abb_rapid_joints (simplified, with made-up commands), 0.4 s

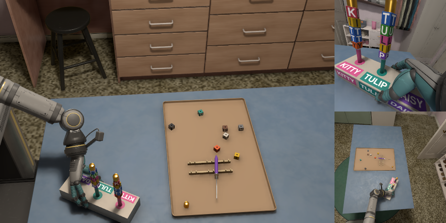R joints -55 58 24 68 98 -58 -28, 388 513 872, 26 49 -83, 89 -46 1, 71, tips 14 1 105, 18 87 105, 3 82 105. Torso joints 515. Base. Camera 1036 684 1852, -70 5 -71, 7 100 0
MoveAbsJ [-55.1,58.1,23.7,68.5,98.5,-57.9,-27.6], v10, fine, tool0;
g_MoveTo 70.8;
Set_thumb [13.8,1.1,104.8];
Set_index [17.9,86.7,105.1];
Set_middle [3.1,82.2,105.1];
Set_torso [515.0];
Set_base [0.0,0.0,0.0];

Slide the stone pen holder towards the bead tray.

MoveAbsJ [-60.4,59.3,25.6,67.0,98.4,-60.7,-27.0], v150, fine, tool0;
g_MoveTo 55.9;
Set_thumb [12.8,34.1,101.8];
Set_index [17.0,64.0,108.9];
Set_middle [3.4,68.2,104.3];
Set_base [-0.1,0.1,0.0];
